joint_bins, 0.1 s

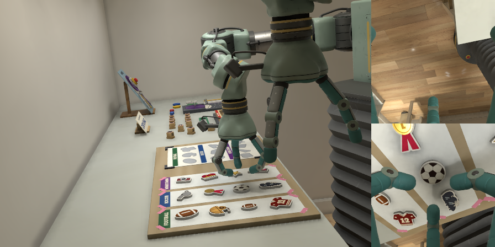R joints 90 28 -100 107 -123 97 37, 464 -102 879, 0 0 -100, -97 -23 0, 46, tips 0 -31 132, 27 15 133, -26 16 133. L joints 111 44 -100 89 -114 117 -84, 530 275 1057, 0 0 -100, 0 -100 0, 142, tips 0 82 147, 71 -41 147, -71 -41 147. Torso joints 345. Base. Camera 893 867 1251, -29 -93 -22, -94 32 -11

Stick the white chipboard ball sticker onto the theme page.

125 128 127 126 126 125 126 83 128 128 128 128 128 128 128 128 128 128 128 128 128 128 128 128 255 128 128 128 128 128 128 128 128 128 128 128 128 128
